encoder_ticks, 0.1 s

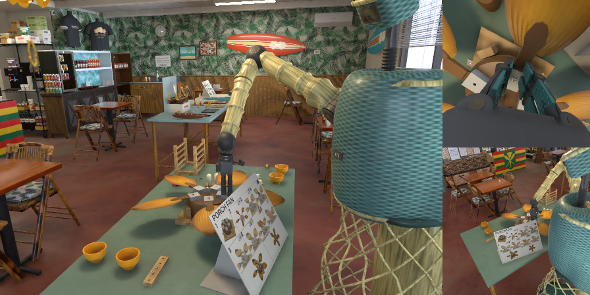R joints 136 51 10 128 -91 -41 -111, 532 -372 894, 0 0 -100, 20 98 0, 22. Torso joints 723. Base. Camera 752 984 1491, -14 -95 -27, -99 15 -2
3592,2623,2157,3502,1016,1578,783,22,723,0,0,2048

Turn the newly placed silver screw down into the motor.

3591,2623,2157,3501,1016,1579,765,0,723,0,0,2048
